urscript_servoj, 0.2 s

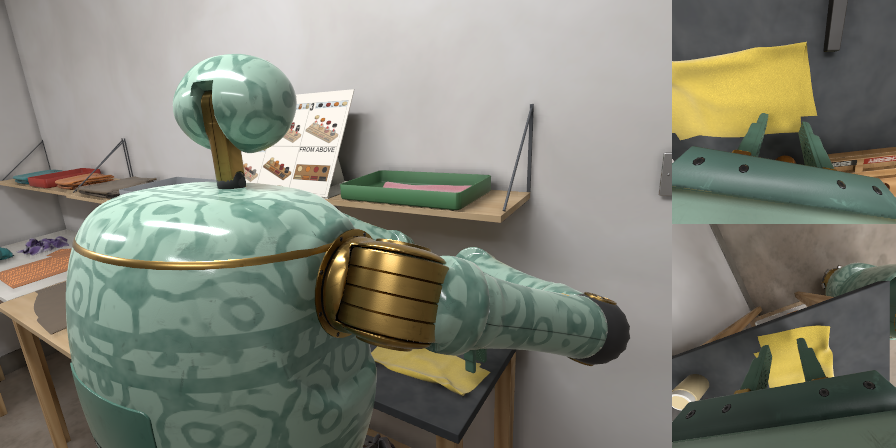R joints 68 34 -77 92 101 -106 7, 483 -168 48, 0 0 -100, -99 11 0, 36. L joints 93 7 -115 70 118 -77 63, 516 35 48, 0 1 -100, 35 94 1, 44. Torso joints 365. Base. Camera -308 -470 613, 74 61 -28, 61 -79 -9
servoj([1.1804, 0.5889, -1.3469, 1.6089, 1.7558, -1.8559, 0.1156]) # right
rq_move(171) # right
servoj([1.6187, 0.1164, -2.0134, 1.2146, 2.0637, -1.3480, 1.1055]) # left
rq_move(153) # left
set_torso([0.365])
set_base([0.000, 0.000, 0.0000])

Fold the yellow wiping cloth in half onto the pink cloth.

servoj([1.1683, 0.5892, -1.3372, 1.5817, 1.7348, -1.8324, 0.0931]) # right
servoj([1.6035, 0.0843, -2.0236, 1.1320, 2.0763, -1.3353, 1.2094]) # left
